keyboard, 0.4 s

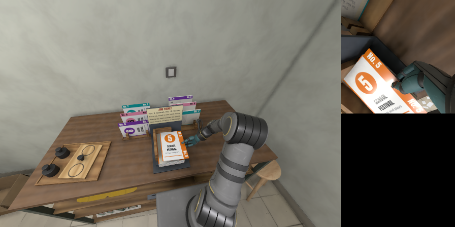R 77 615 404, -97 22 -13, 22 98 2, 0, tips 13 37 103, 17 44 105, 3 43 105. Base. Camera 695, 0 67 74, 100 0 0

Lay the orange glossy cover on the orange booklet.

> w1 index -1 0 -1
